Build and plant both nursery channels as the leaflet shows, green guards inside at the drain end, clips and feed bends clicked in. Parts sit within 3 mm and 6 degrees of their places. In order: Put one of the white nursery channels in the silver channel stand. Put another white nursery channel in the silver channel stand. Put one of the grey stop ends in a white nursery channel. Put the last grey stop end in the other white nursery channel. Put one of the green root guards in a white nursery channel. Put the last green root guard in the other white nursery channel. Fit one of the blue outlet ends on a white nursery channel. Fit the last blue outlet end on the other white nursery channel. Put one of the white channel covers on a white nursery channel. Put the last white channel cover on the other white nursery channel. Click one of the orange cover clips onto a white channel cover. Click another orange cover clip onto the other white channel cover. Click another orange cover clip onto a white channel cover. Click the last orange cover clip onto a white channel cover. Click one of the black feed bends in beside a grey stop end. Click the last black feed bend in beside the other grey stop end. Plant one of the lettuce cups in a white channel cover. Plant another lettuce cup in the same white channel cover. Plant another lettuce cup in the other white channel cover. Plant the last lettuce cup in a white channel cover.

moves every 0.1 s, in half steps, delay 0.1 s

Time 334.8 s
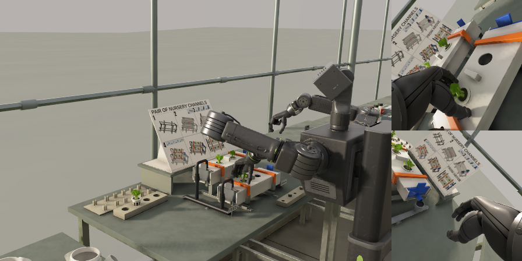C514 R601624753487599505408486536027t512519604i520559606m506560606r492534556l482533550e695598713 L552656667489599502548507412058t513497605i517426605m503426605r489426602l476424592e519583596

L500438498
L499416496
L482402492t500501500
L453390484e501448426
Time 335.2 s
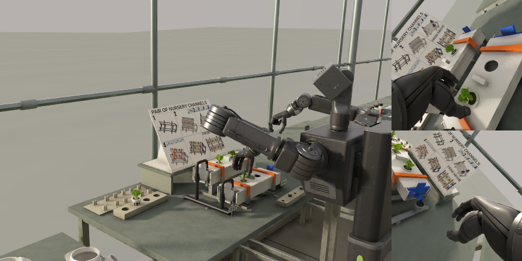C514 R601624753487599505408486536027t512519604i520559606m506560606r492534556l482533550e695598713 L552644667489599503548508412057t513495604i517426605m503426605r489425602l477425592e520575591

L415396476500502500500
L379416466
L356446461500504500500
L344474456500504500500e482532393
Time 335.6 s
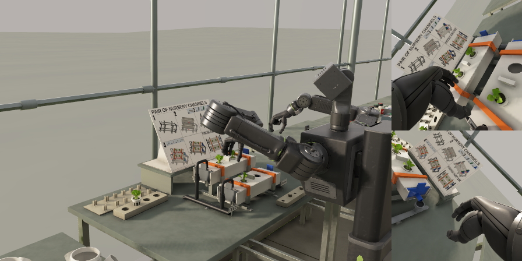C514 R601624753487599505408486536027t512519604i520559606m506560606r492534556l482533550e695598713 L538630663489599503547507412058t513496604i517426605m503426605r489425602l477425592e519571578

L340496457498506500500e485540409
L338510455498506500500e489542425
L338516455500506500500e490544439
L338518455
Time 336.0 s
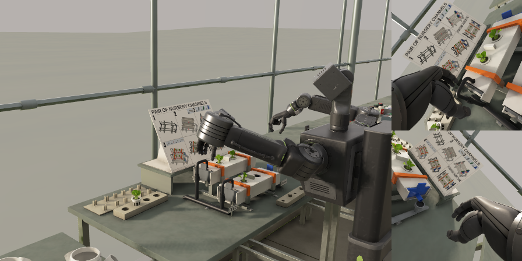C514 R601624753487599505408486536027t512519604i520559606m506560606r492534556l482533550e695598713 L510629657490599502544506410058t513496604i517426605m503426605r489425602l477425592e516577561

L338520455500504500500
L338520455500504502500
L338522455500504502500
L340526457500504502500
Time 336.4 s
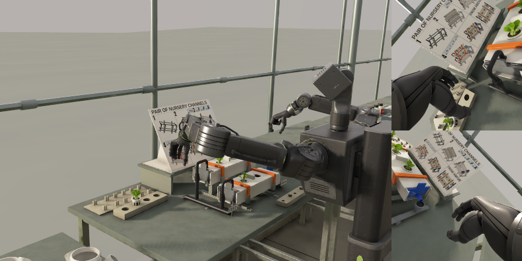C514 R601624753487599505408486536027t512519604i520559606m506560606r492534556l482533550e695598713 L483632650491600503541506409058t513496604i517426605m503426605r489425602l477425592e514585554

L343534458500504500500
L347544459498506500500e484546557
L364558463e487548567
L387570471
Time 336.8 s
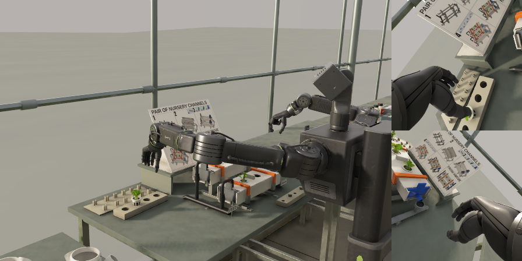C514 R601624752487599505408486536027t512519604i520559606m506560606r492534556l482533550e695598713 L456638642492600503539505408058t513496604i517426605m503426605r489425602l477425592e512592559

L419576479
L452576488
L480566494
L496548499
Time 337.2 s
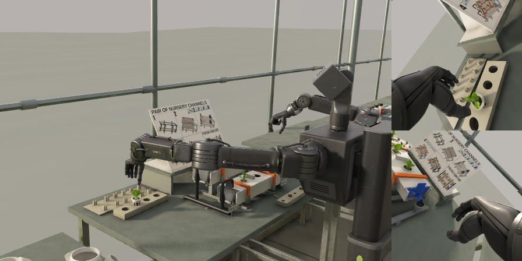C514 R601624753487599505408486536027t512519604i520559606m506560606r492534556l482533550e695598713 L442651639492600502538505408058t513496604i517426605m503426605r489425602l477425592e511601569

L500528500
L502514502
hold
L504500499
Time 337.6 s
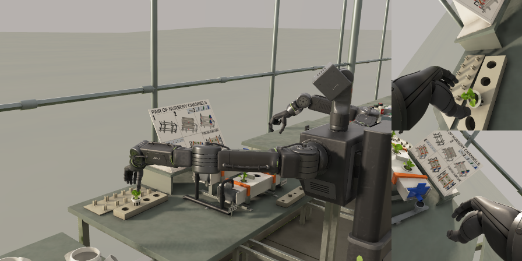C514 R601624753487599505408486536027t512519604i520559606m506560606r492534556l482533550e695598713 L441656639491600502538506408058t513496604i517426605m503426605r489425602l477425592e510605570

hold
hold
L502526500502502500500
L500554502
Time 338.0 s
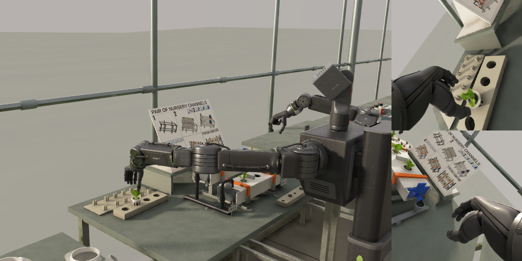C514 R601624753487599505408486536027t512519604i520559606m506560606r492534556l482533550e695598713 L442656639491600502538506408058t513496604i517426605m503426605r489425602l477425592e510605570

L500574502
L502572500
L502556498
L502538498
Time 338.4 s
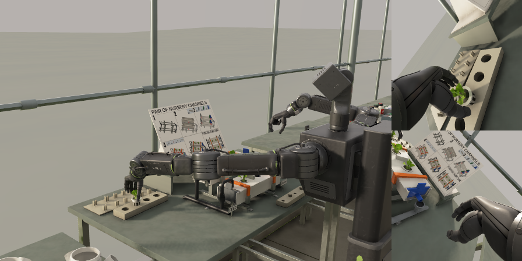C514 R601624753487599505408486536027t512519604i520559606m506560606r492534556l482533550e695598713 L441668640491600503537506407058t513496604i517426605m503426605r489425602l477425592e511611573

L502520500
hold
hold
L503498497
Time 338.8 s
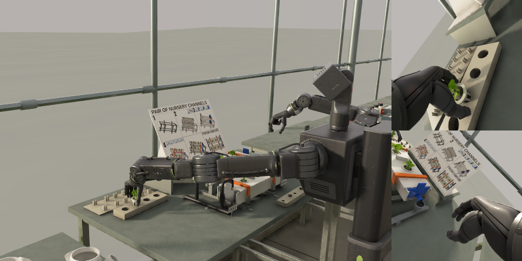C514 R601624753487599505408486536027t512519604i520559606m506560606r492534556l482533550e695598713 L441672640491600503538506408058t513496604i517426605m503426605r489425602l477425592e511614574

hold
hold
hold
Lt500494500i500506500m500506500r500505500l499505500
Lt500488500i500512500m500511500r500511500l499511500
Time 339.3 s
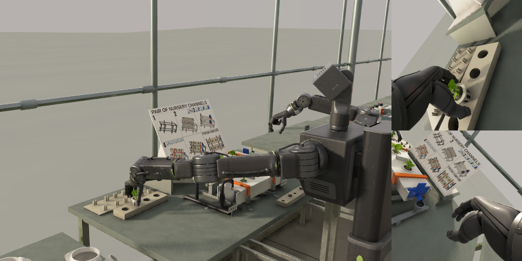C514 R601624753487599505408486536027t512519604i520559606m506560606r492534556l482533550e695598713 L441672639491600503537506407058t513496604i517426605m503426605r489425602l477425592e511614574

Lt500488500i500513500m500512500r500512500
Lt500498500i500501500m500501500r500507500l500504498
Lt500495499i500502499m500501499r500505500l500502499
Lt500497500i500503500m500504500
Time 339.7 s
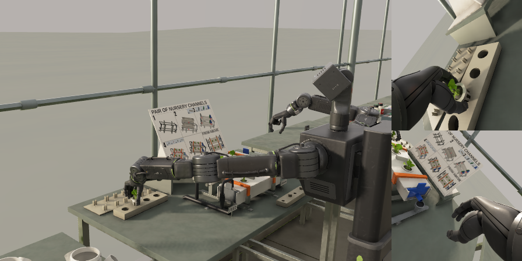C514 R601624753487599505408486536027t512519604i520559606m506560606r492534556l482533550e695598713 L441672639491600503537506408036t513485605i517437605m503436606r489437602l477436592e511614574

hold
Lt500498500i500500501m501500500r500502500l500503500
Lt500496500i500501500
Lt500497500i500500499m500498500
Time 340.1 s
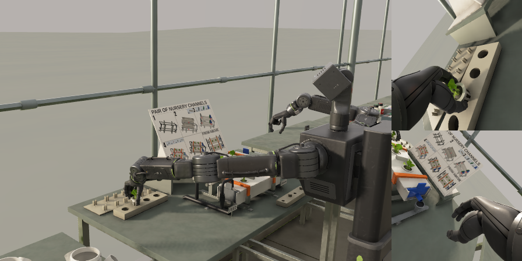C514 R601624753487599505408486536027t512519604i520559606m506560606r492534556l482533550e695598713 L441672639491600503538506408032t513484605i517438605m503439605r489440602l477438592e511614574

Lt500495499i500503499m500502499r500503500l500503500
Li500504500m500502500
Lt500497499m500502500
hold
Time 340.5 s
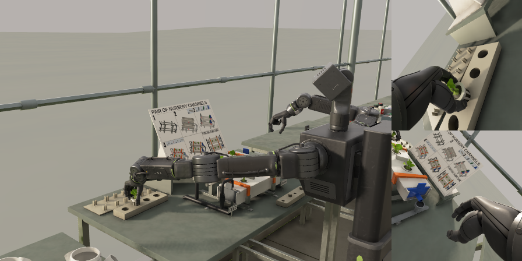C514 R601624753487599505408486536027t512519604i520559606m506560606r492534556l482533550e695598713 L441672639491600503538506408030t513481604i518438605m504439605r490443602l477442592e511614574

Lt501497500r500501500
Lt501496500
hold
hold
L504498499
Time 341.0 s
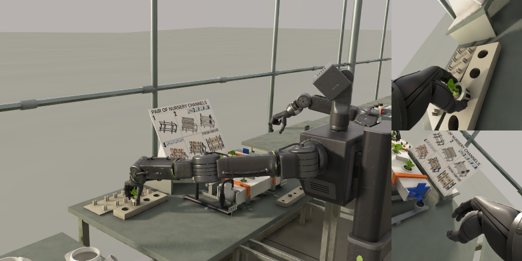C514 R601624753487599505408486536027t512519604i520559606m506560606r492534556l482533550e695598713 L441672639491600503537506407030t513482604i518438606m504439605r490444602l477442592e511614574

hold
hold
hold
L504480499
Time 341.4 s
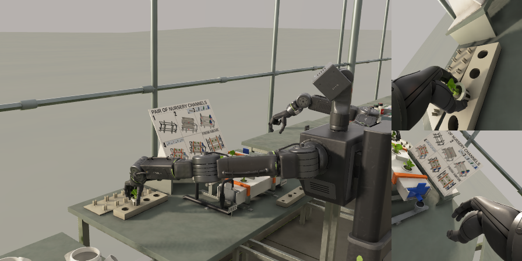C514 R601624753487599505408486536027t512519604i520559606m506560606r492534556l482533550e695598713 L442672639491600503538506408030t513482604i518438606m504439605r490444602l477442592e511614574

L504458499e497472495
L506426499e496456484
L514406497e496444474
L534394494e501434451
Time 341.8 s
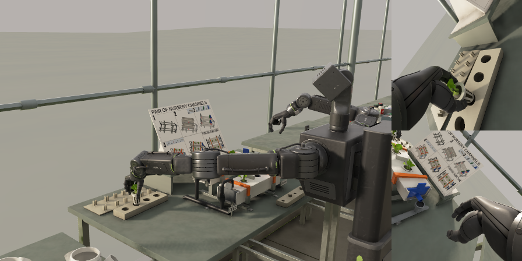C514 R601624753487599505408486536027t512519604i520559606m506560606r492534556l482533550e695598713 L442664640491600503537506408030t513482604i518438606m504439605r490444602l477442592e511610572

L561398488l500501500
L599422484500498500500
L631448482t500497499
L657468487502496500500
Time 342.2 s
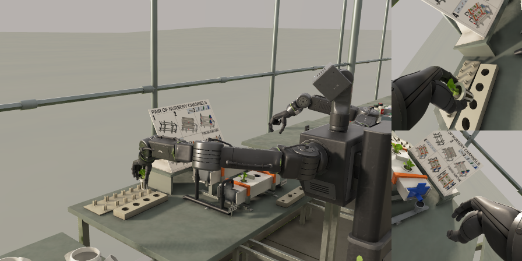C514 R601624753487599505408486536027t512519604i520559606m506560606r492534556l482533550e695598713 L453649638490599503538506408030t513482604i518438606m504439605r490444602l477443592e511598560

L671476494t501497500
L677478503502496498500t501495500i500504499m500501500
L677478511500496498500e516478462
L675478521500496498500t501494499i500505499m500502500r500501500e508478488
